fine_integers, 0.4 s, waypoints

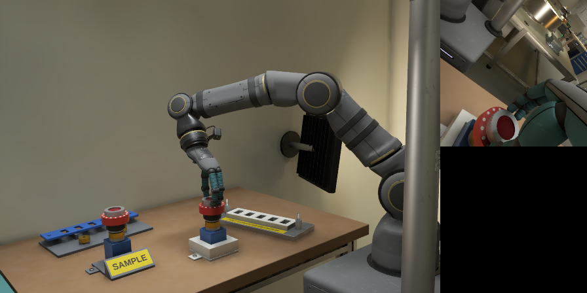R 368 267 128, 0 0 -100, -98 22 0, 41, tips 13 12 105, 18 66 105, 3 66 105. Base. Camera -455 858 428, 78 -59 -18, -61 -79 -4
36802,26700,12816,-19595,24506,-41,4140,1319,1217,10466,1786,6608,10547,338,6626,10542,0,0,0

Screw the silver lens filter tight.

36766,26662,12733,-23100,21275,-6,3409,1231,1181,10468,1785,5777,10548,340,5879,10539,9,-3,-1
